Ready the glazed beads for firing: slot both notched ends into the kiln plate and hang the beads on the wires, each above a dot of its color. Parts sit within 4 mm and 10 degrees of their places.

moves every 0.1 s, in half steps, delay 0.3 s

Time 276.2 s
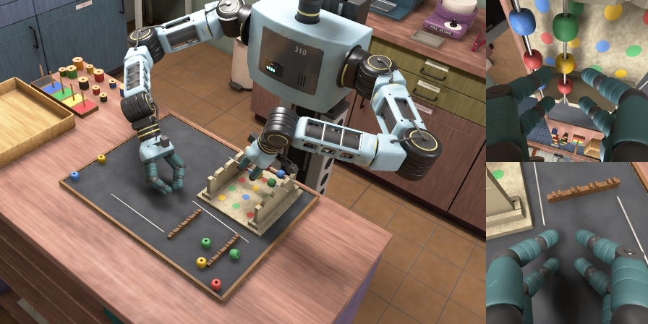C542 R468727474543571444421500439016t519484631i519516631m481517631r481484632e439687582 L521711482483590541441524423030t519523631i519477631m481478631r481522631e606670454

hold
hold
L501500502
hold
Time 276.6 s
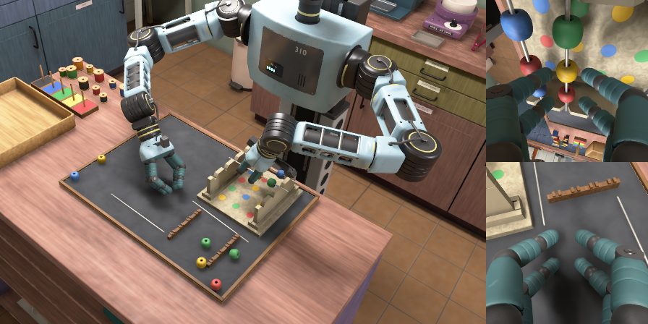C542 R468727474543571444421500439016t519484631i519516631m481517631r481484632e439687582 L521715483483589542441524423030t519523631i519477631m481478631r481522631e606671454

hold
Lt500495500i500505500m500505500r500495500
L502498501
Lt500495500i500505500
Lt500497499i500505499m500505499r500495499
L501498504t500495498i500507498m500507498r500493498
L499498504i500507498
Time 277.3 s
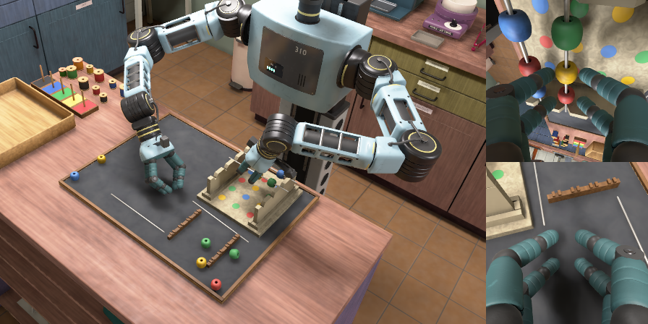C542 R468727474543571444421500439016t519484631i519516631m481517631r481484632e439687582 L521715483483589542441524423022t519519631i519481631m481482631r481518631e606671454

L497498505
L497500503i500507498
L499500502
hold
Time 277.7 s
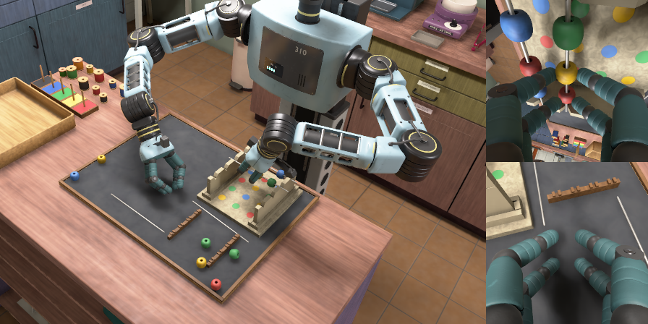C542 R468727474543571444421500439016t519484631i519516631m481517631r481484632e439687582 L521715483483589542441524423019t519517630i519482631m481488629r481512629e606671454

hold
Lt500497500i500505499
Lt500499500i500502500
Lt500501500i500499500m500499500r500501500
Lt500503499i500497499m500496500r500504500
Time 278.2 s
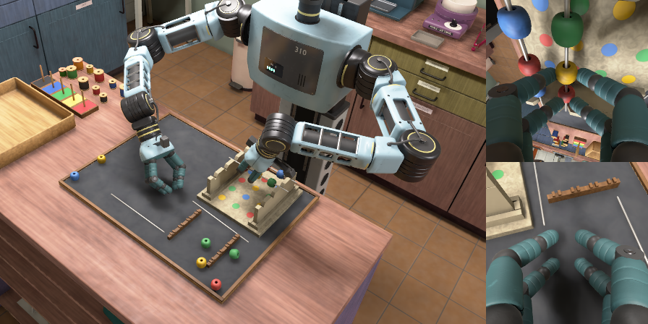C542 R468727474543571444421500439016t519484631i519516631m481517631r481484632e439687582 L520715483483589542441524423018t519517630i519482631m481489629r481511629e606671454

L501494502t500504499i500496499m500495500r500505500
L501486502t500503500
L502474499i500498500m500494501r500506501
L503464495t500501501m500494502r500506502
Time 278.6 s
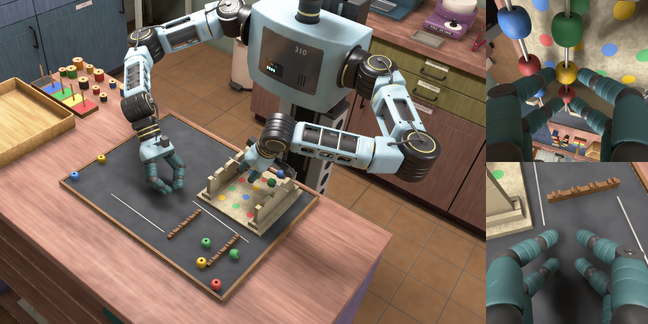C542 R468727474543571444421500439016t519484631i519516631m481517631r481484632e439687582 L520715483483589542441524423022t519518631i519481631m481488629r481512629e606671454

L514456485
L527454478m500496501r500504501
L542454467
L551460462
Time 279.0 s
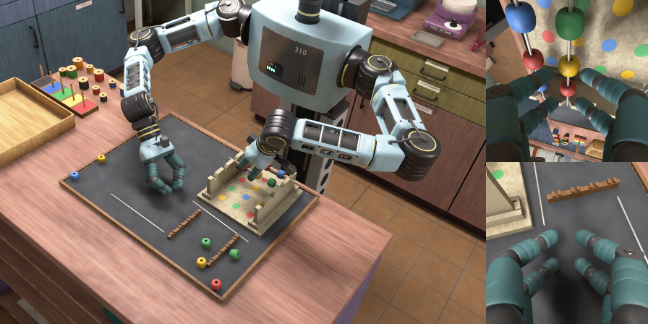C542 R468727474543571444421500439016t519484631i519516631m481517631r481484632e439687582 L520711483483589541441524423028t519522631i519478631m481481630r481519630e606669454

L548468465
L536478475t500501500
L523488485
hold
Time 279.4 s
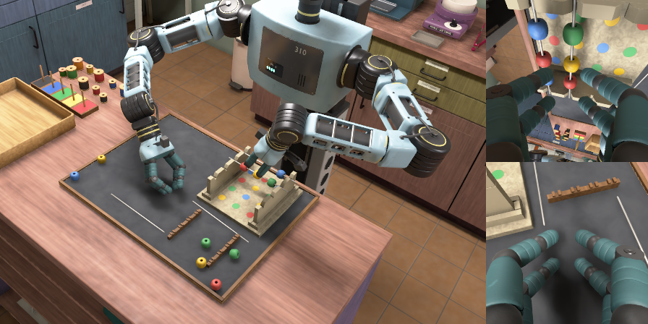C542 R468727474543571444421500439016t519484631i519516631m481517631r481484632e439687582 L527704477482589541441524423028t519522631i519478631m481478631r481522631e613667455

hold
hold
hold
L495500506494502495500
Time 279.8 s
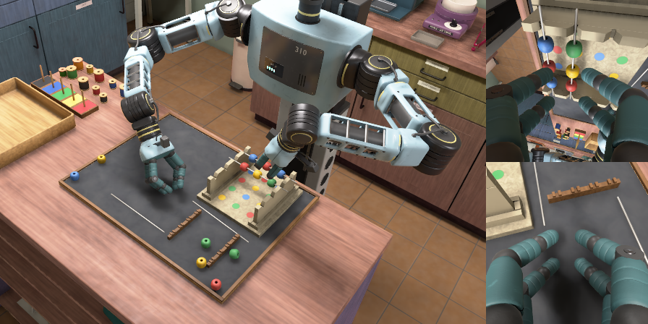C542 R468727474543571444421500439016t519484631i519516631m481517631r481484632e439687582 L531702474483589542441524423029t519523631i519478631m481478631r481522631e615666456

L490502509490504488500
L480506516481508477500
L472510525473510464500
L465512529466514456500
L460514535461516451500
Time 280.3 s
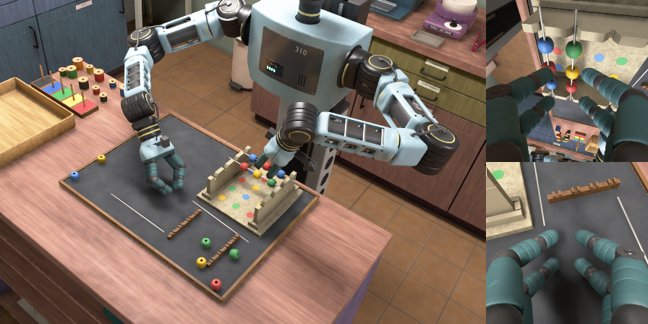C542 R468727474543571444421500439016t519484631i519516631m481517631r481484632e439687582 L530702475487591539441524423029t519523631i519478631m481478631r481522631e611665454

L458516535460516449500e350450515
L457518538458516450500e349436532
L462522534462514455500e361432545
L469526530468512462500e381448550
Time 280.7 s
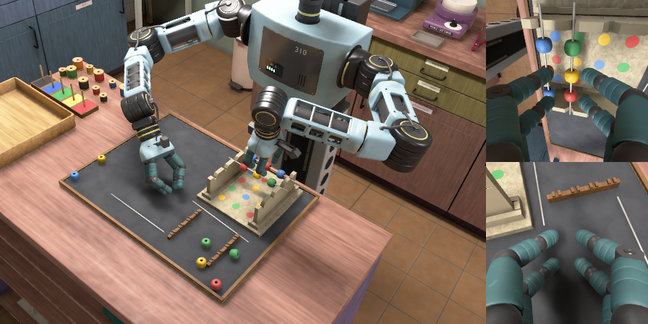C542 R468727474543571444421500439016t519484631i519516631m481517631r481484632e439687582 L524705479513597521441525423029t519523631i519478631m481478631r481522631e588661454

L480530523478510473500e413462544
L490534515485506484500e443474533
L498532509491504492500e470486519
L502530506e484492511
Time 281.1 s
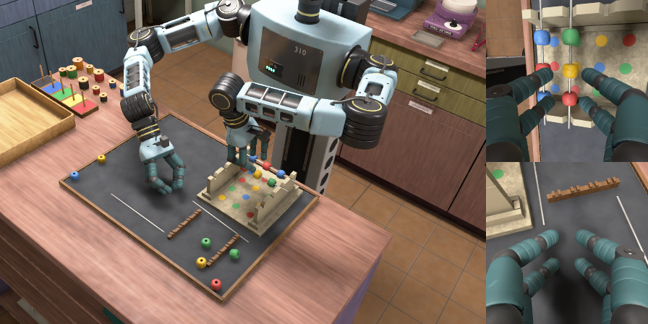C542 R468727475543571444421500439016t519484631i519516631m481517631r481484632e439687582 L518708484540592499441525423029t519523631i519478631m481478631r481522631e567651461

L503522503e493498504
L502514501e498502501
L504506501e500500500
hold
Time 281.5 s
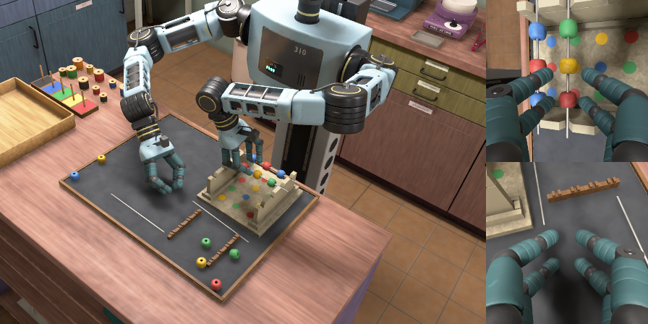C542 R468727474543571444421500439016t519484631i519516631m481517631r481484632e439687582 L517713485545589493441524423029t519523631i519478631m481478631r481522631e564649464

L502500501
L502500501
hold
hold
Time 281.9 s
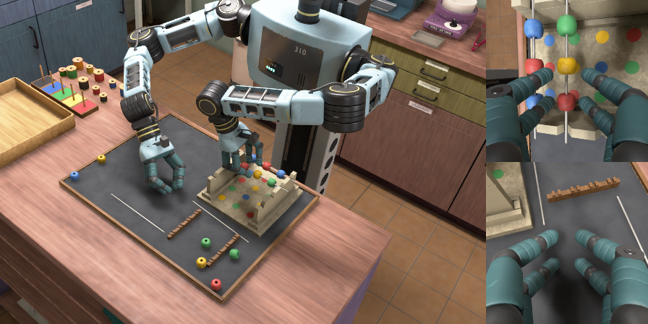C542 R468727474543571444421500439016t519484631i519516631m481517631r481484632e439687582 L517715485545589493440524423029t519523631i519478631m481478631r481522631e563649464

hold
hold
hold
L504500499
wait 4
L502498501t500495500i500504500m500505500r500495500
hold
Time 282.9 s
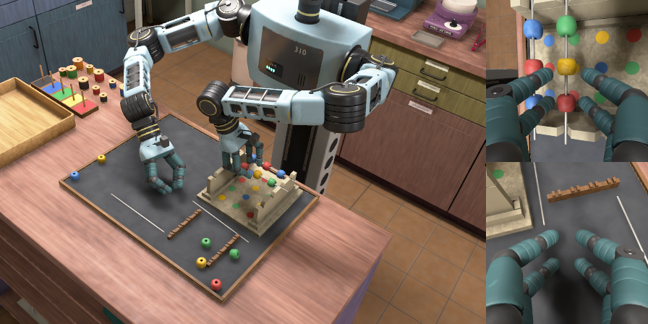C542 R468727474543571444421500439016t519484631i519516631m481517631r481484632e439687582 L518715485545589493440524423029t519523631i519478631m481478631r481522631e564649464

Lt500495500i500504500
Lt500498499m500503499r500497499
L501498502t500497499i500505499m500506498r500494498
L499498504t500497499
Lt500497499i500505498m500507498r500493498
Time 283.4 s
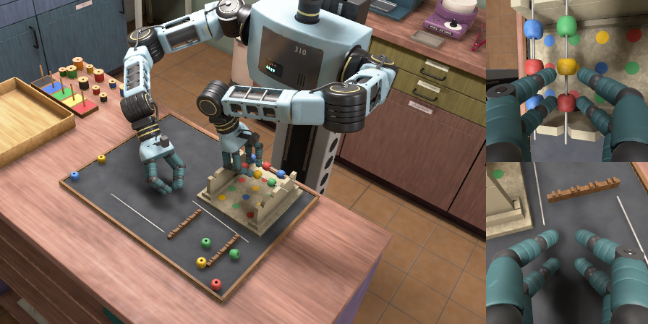C542 R468727474543571444421500439016t519484631i519516631m481517631r481484632e439687582 L518715485545589493440524423020t519517631i519482631m481481631r481518631e564649464

L499500504i500503499
hold
Lt500503502i500497502m500501501r500499501
Li500496502
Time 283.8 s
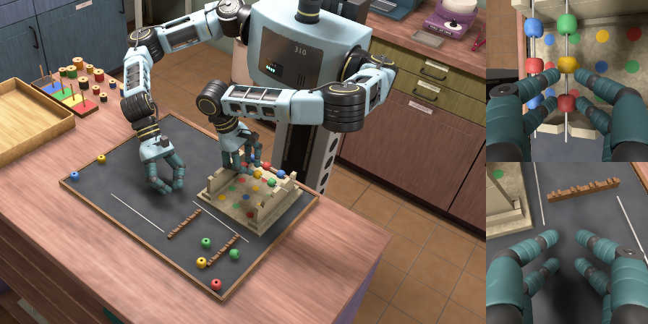C542 R468727474543571444421500439016t519484631i519516631m481517631r481484632e439687582 L517715486545589493440524423012t519514630i519487629m481482631r481517631e563649464

Lt500502501
hold
L502500501m500503499r500498499
Lt500503500i500496500m500500499r500501499
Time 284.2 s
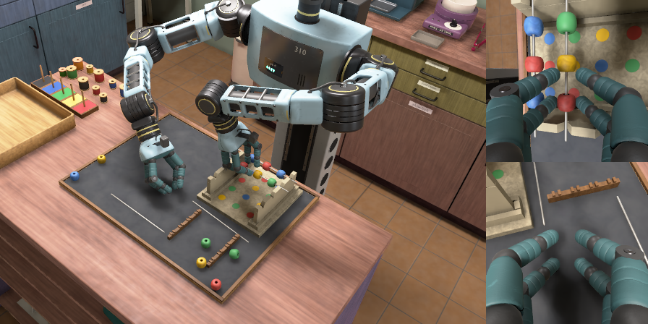C542 R468727474543571444421500439016t519484631i519516631m481517631r481484632e439687582 L517715486545589493440524423017t519517631i519484631m481482632r481518632e563649464

Lt500506500i500494500m500496499r500504499
Lr500505499
hold
Lr500502500
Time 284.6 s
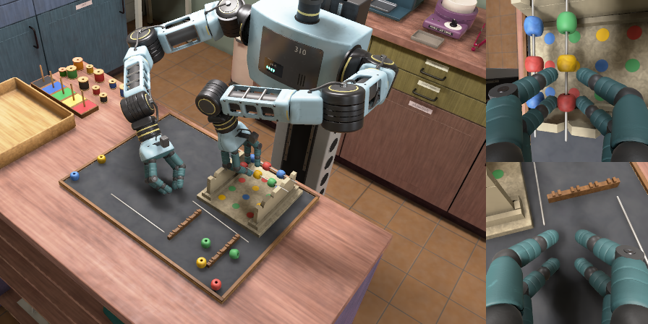C542 R468727474543571444421500439016t519484631i519516631m481517631r481484632e439687582 L517715486545589493440524423020t519518631i519482631m481481631r481519631e563649464

L502494501
L502488499
L501476498e501484504
L503466495r500499500e504468507
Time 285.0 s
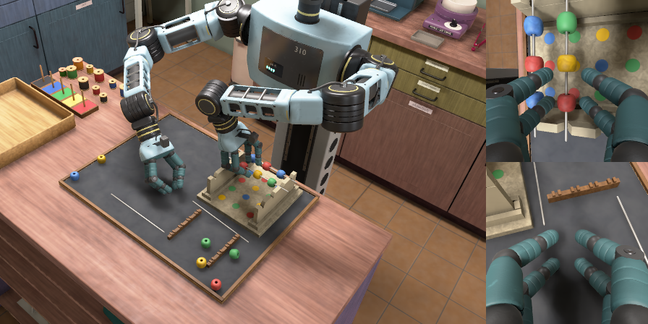C542 R468727474543571444421500439016t519484631i519516631m481517631r481484632e439687582 L517715486545589493440524423029t519523631i519478631m481478631r481523631e563649464

L513458488e516462504
L525454480e528466496
L541454469e545468489
L551458460e555460490
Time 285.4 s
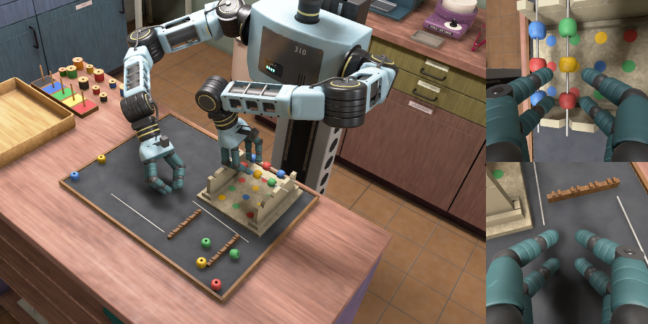C542 R468727474543571444421500439016t519484631i519516631m481517631r481484632e439687582 L517710485544589493440524423029t519523631i519478631m481478631r481523631e564644465

L551466462e552462493
L542474471
L527484484
hold
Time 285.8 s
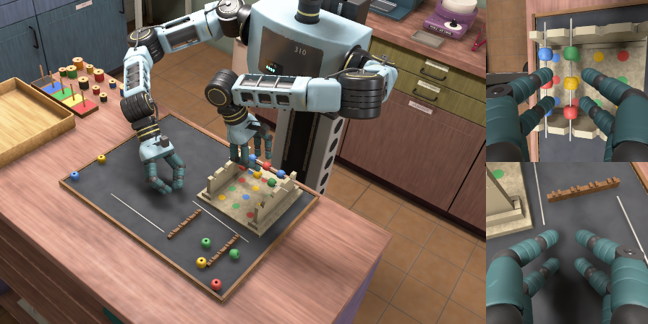C542 R468727474543571444421500439016t519484631i519516631m481517631r481484632e439687582 L524704479544590493440524423029t519523631i519478631m481478631r481522631e572638463

hold
hold
R502492501t500497500i500503500m500503500r500497500 L505502490501500502500t500496500i500503500m500503500r500497500
R502486501t500492500i500508500m500508500r500492500 L508504479501500504500t500495500i500505500m500505500r500495500
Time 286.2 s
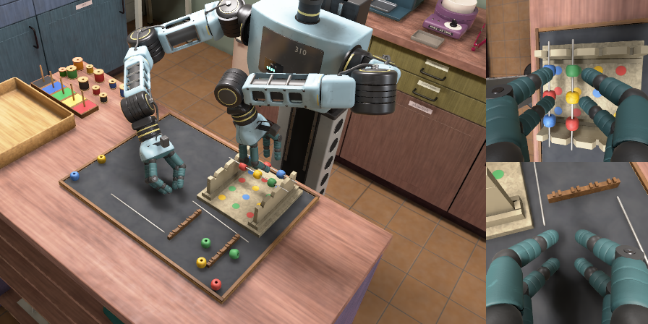C542 R468727474543571444421500439016t519484631i519516631m481517631r481484632e439687582 L527702477544589493440524423029t519523631i519478631m481478631r481522631e576636463

R502474501 L513506459500498508500t500495500
R502468501 L516508441501498512500t500495500i500505500m500505500r500495500
R502468501 L520512419501498516500t500498500i500502500m500502500r500498500
R502474501 L526514403502498520500t500496499i500506499m500505499r500495499
R502484499 L528516390502498522500t500498500i500503500m500502500r500498500
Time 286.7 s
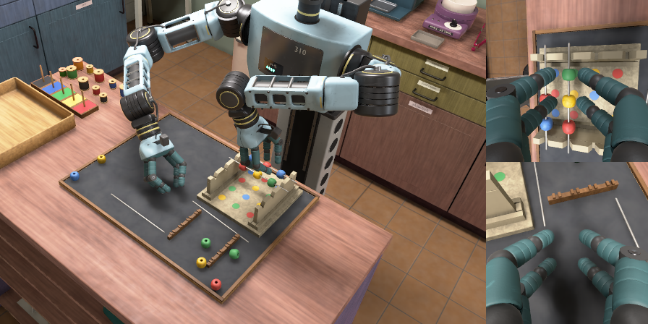C542 R468724474543571444421500439029t519477631i519523631m481523632r481477632e439686582 L528702473542591494440523423020t519518631i519482631m481482631r481518631e580637461

L530516383503498524500t500497499i500504499m500504499r500496499
L532518380501498525500t500501500i500499500m500499500r500501500
R502498501 L532518380501498525500t500501500i500499500m500500501r500500501
L532518380500496523500t500501501i500499501
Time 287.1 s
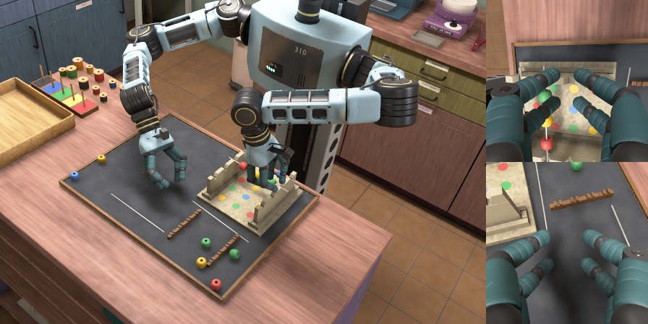C542 R468720474543571444421500439031t519476631i519524631m481524632r481476632e439685582 L532705456532595497439517423012t519514631i519486631m481486631r481514631e592641457

L532518380501496525500e540524494
L530518383500498523500e530520497
L529516387499498523500
L527514400500498521500
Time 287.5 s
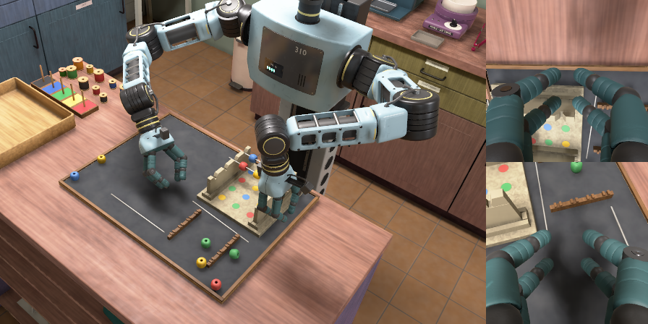C542 R468720474543571444421500439031t519476631i519524631m481524632r481476632e439684582 L536708436518598499439511422013t519514631i519486631m481486631r481514631e601646456

L521512417499498517500
L517510437500498513500
L510506457498498509500
L506502477
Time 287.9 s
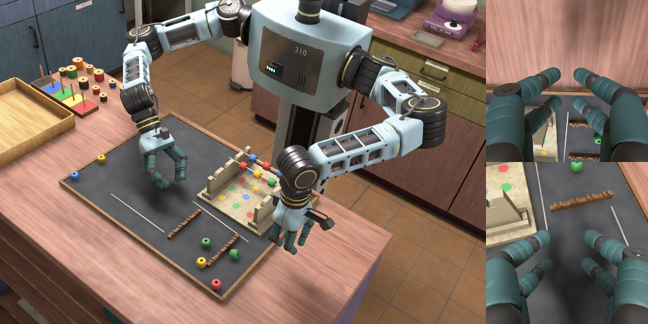C542 R468720474543571444421500439031t519476631i519524631m481524632r481476632e439685582 L541711417505600500439504421013t519514631i519486631m481486632r481514631e604649455

hold
L500498500499500502500
L501498502
hold
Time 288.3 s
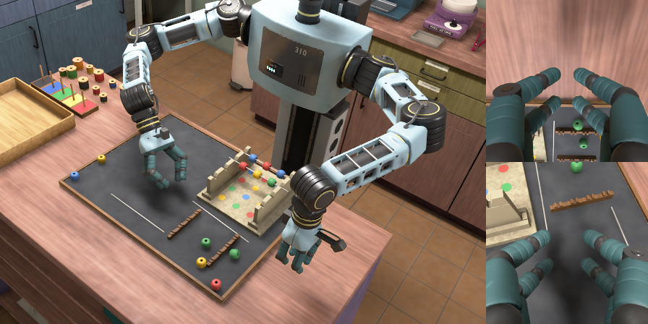C542 R468720474543571444421500439031t519476631i519524631m481524632r481476632e439685582 L543713410501600501439501420013t519514631i519486631m481486632r481514631e604651455

hold
hold
hold
L497498505
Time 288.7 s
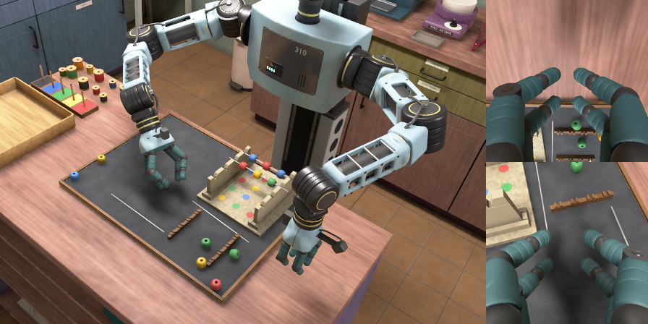C542 R468720474543571444421500439031t519476631i519524631m481524632r481476632e439685582 L543713410500600500439500420013t519514631i519486631m481486632r481514631e605651455

hold
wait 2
L501498502
hold
hold
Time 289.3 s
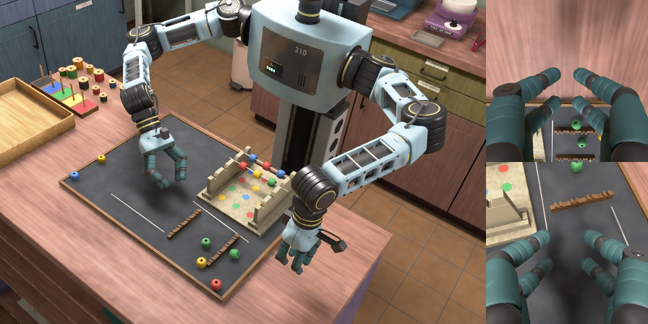C542 R468720474543571444421500439031t519476631i519524631m481524632r481476632e439685582 L542713410500600500439500420013t519514631i519486631m481486632r481514631e605651455

R508500493
R518500482
R534500465
R547498449
R563498431
R576498417
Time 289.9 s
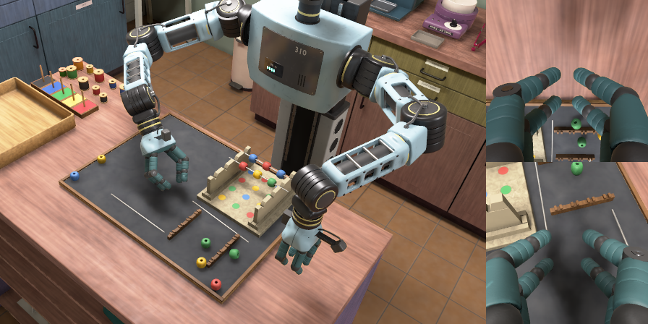C542 R471720472543571444421500439031t519476631i519524631m481524632r481476632e439685579 L542712410500600500439500420013t519514631i519486631m481486632r481514631e604651455

R583498407
R588498403
R590498401
R592498400
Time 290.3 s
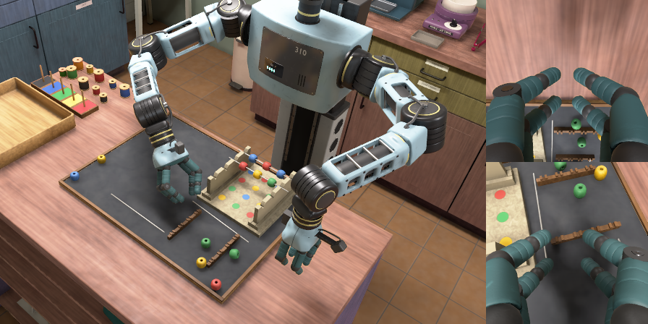C542 R480721460544571445421501439032t519476631i519524631m481524632r481476632e443685569 L542713410500600500439500420013t519514631i519486631m481486632r481514631e604651455

R590498401
R587498406
R578498417
R566498428
